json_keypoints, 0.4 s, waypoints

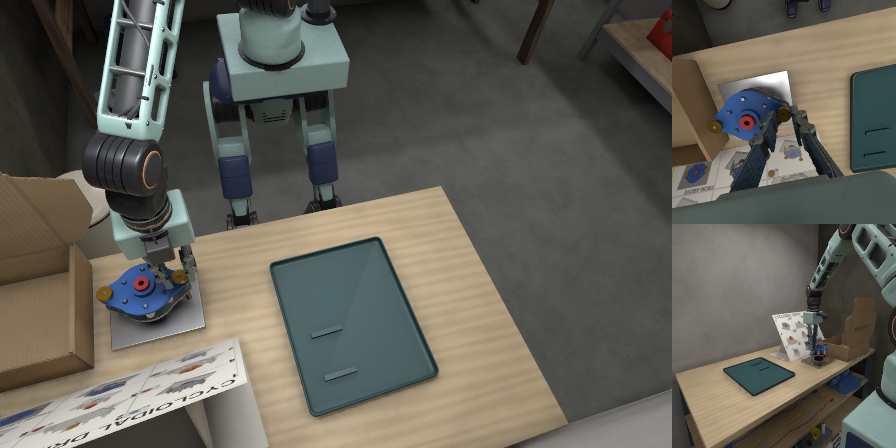R 519 -258 115, 0 0 -100, -11 99 0, 24. Base. Camera 905 -142 806, -51 21 -83, 27 96 8
{"arm": {"points": [519.6, -257.6, 235.0, 521.6, -279.5, 115.0, 516.8, -236.0, 114.9]}, "base": [0.0, 0.0, 0.000]}

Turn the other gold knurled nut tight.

{"arm": {"points": [518.8, -258.9, 235.9, 511.4, -266.4, 116.0, 524.9, -251.7, 115.9]}, "base": [0.0, -0.1, 0.000]}
